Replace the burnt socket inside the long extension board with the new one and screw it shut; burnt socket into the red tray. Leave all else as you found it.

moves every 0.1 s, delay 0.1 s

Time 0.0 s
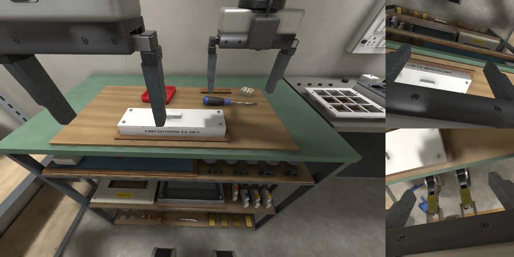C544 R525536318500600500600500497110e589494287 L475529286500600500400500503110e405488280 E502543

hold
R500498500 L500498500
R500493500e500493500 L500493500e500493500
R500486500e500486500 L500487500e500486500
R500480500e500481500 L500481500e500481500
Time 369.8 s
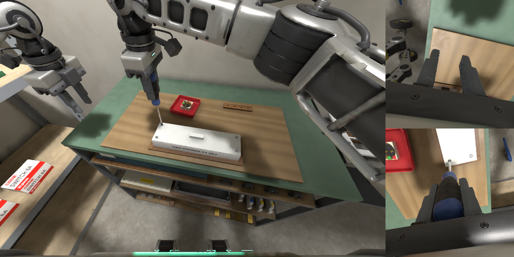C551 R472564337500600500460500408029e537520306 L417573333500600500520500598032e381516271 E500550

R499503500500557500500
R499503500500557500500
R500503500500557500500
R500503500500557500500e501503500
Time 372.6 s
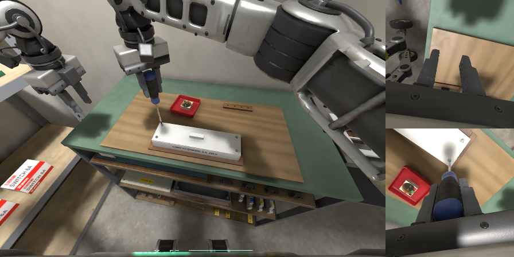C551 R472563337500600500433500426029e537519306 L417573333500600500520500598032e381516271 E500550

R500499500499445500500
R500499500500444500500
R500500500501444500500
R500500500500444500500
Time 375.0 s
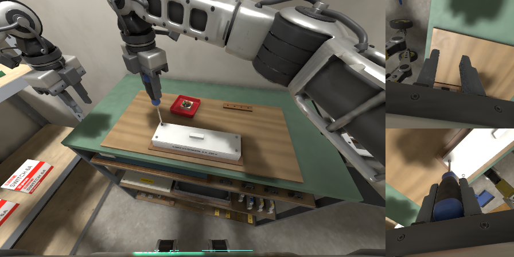C551 R472564337500600500558500419029e536521306 L417573333500600500520500598032e381516271 E500550

R500503500500557500500
R500503500500557500500
R500503500500557500500
R500503500500557500500
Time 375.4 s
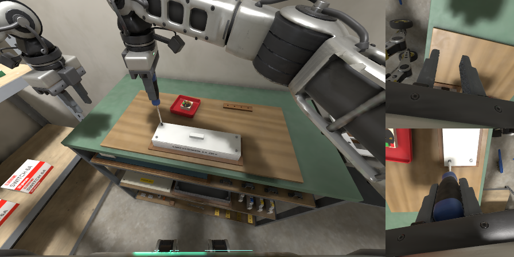C551 R472564337500600500479500402029e536521306 L417573333500600500520500598032e381516271 E500550

R500503500500557500500
R500503500500556500500
R500503501500556500500
R500503501500557500500e500504500
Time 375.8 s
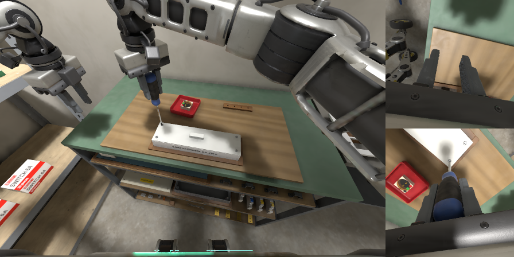C551 R472564337500600501414500449029e536520306 L417573333500600500520500598032e381516271 E500550

R500503501500557500500
R500503501500557500500
R500503501500557500500
R500503500500557500500
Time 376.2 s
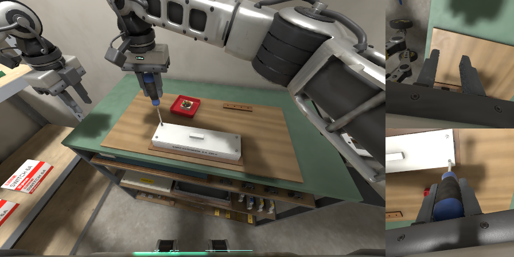C551 R472564337500600500404500529029e536521306 L417573333500600500520500598032e381516271 E500550

R500503500500557500500
R500503501500553500500
R500503501500534500500
R500503500500513500500
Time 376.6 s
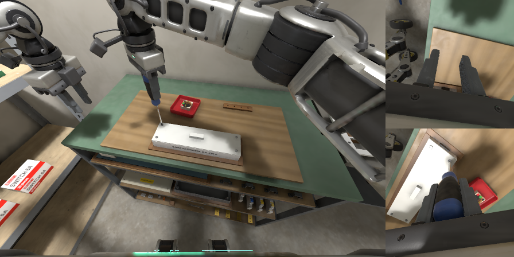C551 R472565337500600500451500587029e536521306 L417573333500600500520500598032e381516271 E500550

R500503500500503500500
hold
R500502501500502500500
R500499500500508500500
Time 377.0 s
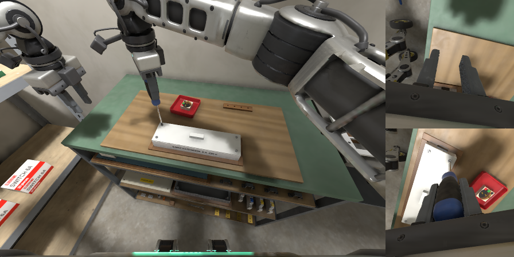C551 R472565337500600500456500590029e536521306 L417573333500600500520500598032e381516271 E500550

R500496500500511500500
R500496500500488500500
R500497500500461500500
R500499500500447500500
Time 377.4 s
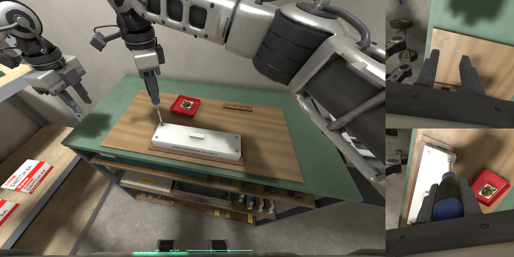C551 R472564337500600500448500586029e536520306 L417573333500600500520500598032e381516271 E500550

R500499500500445500500
R500500500500444500500
R500500500500444500500
R500500500500444500500
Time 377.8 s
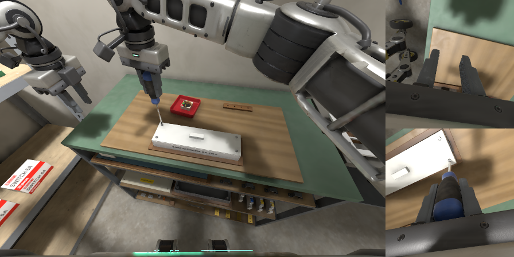C551 R472563337500600500402500521029e536520306 L417573333500600500520500598032e381516271 E500550

R500500499500444500500
R500499499500444500500
R500499500500445500500
R500500500500445500500
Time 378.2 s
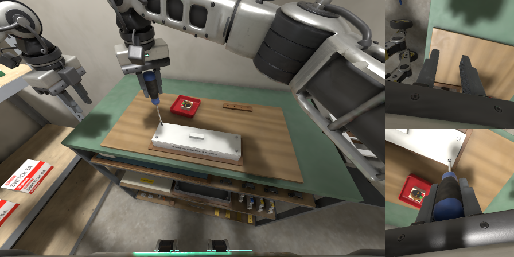C551 R472563337500600500419500442029e536520306 L417573333500600500520500598032e381516271 E500550

R500500500500444500500
R501500500500444500500
R501500500500444500500
R500500500500444500500
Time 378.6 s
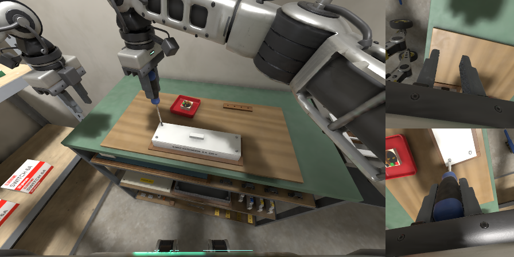C551 R472563337500600500488500401029e537520306 L417573333500600500520500598032e381516271 E500550

R500500500500444499500
R500500500500444499500
R500499500499444500500
R500499500499444500500
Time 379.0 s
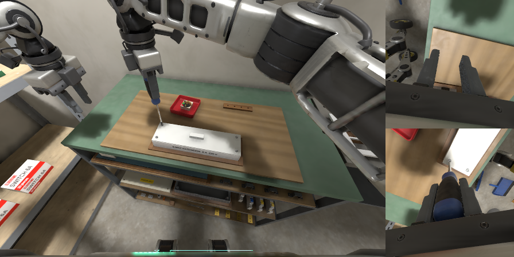C551 R472563337500600500566500424029e536520306 L417573333500600500520500598032e381516271 E500550

R500500500500444500500
R500500500500444500500
R500500501500445500500
R500500501500445500500
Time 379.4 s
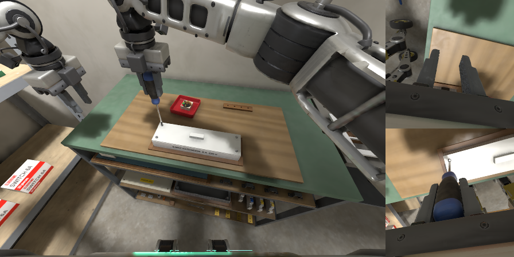C551 R472563337500600500600500497029e536520306 L417573333500600500520500598032e381516271 E500550

R500500500500447500500
R500503500500459500500
R500505500500477500500
R500505500500510500500
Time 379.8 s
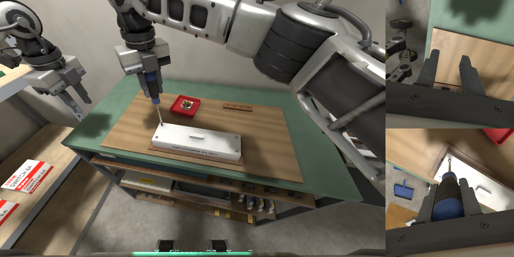C551 R472564337500600500580500560029e537520306 L417573333500600500520500598032e381516271 E500550

R500503500500540500500e501506500
R500503500500554500500
R500503500500556500500
R500503500500557500500
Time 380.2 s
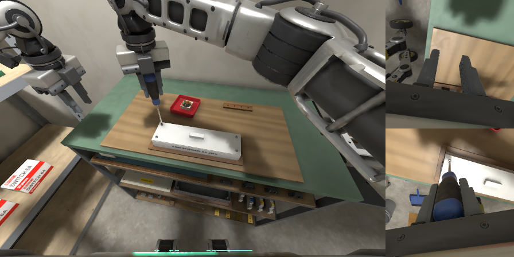C551 R472564337500600500600500509029e536521306 L417573333500600500520500598032e381516271 E500550

R500503500500557500500
R500503500500557500500
R500503500500557500500
R500503500500557500500
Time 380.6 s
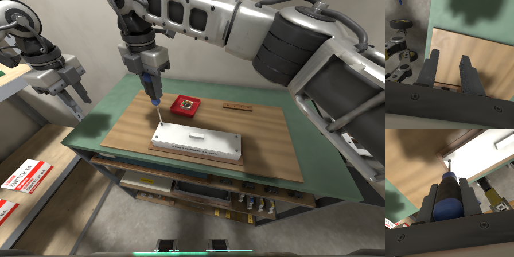C551 R472564337500600500574500432029e536521306 L417573333500600500520500598032e381516271 E500550

R500503500500557500500
R500503500500557500500
R500503500500557500500
R500503500500557500500
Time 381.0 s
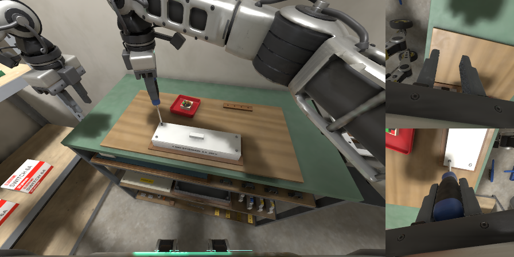C551 R472564337500600500500500400029e536521306 L417573333500600500520500598032e381516271 E500550

R499503500500557500500
R499503500500557500500
R500503500500553500500e499505501
R500503500500534500500
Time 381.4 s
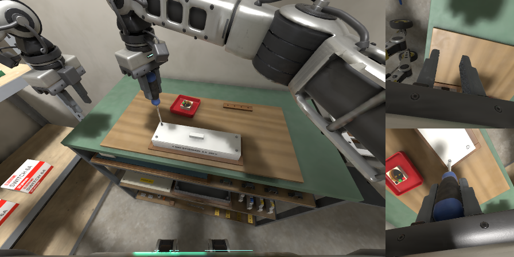C551 R472564337500600500426500432029e536521306 L417573333500600500520500598032e381515271 E500550

hold
R500503500500503500500
hold
hold
